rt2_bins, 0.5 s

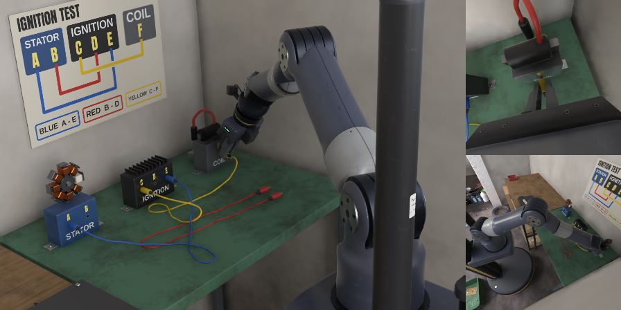R 724 -294 55, 55 4 -83, 7 -100 -1, 11. Base. Camera -522 882 774, 66 -64 -39, -71 -70 -5

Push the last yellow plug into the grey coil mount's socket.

0 137 129 129 128 128 127 255 128 128 128
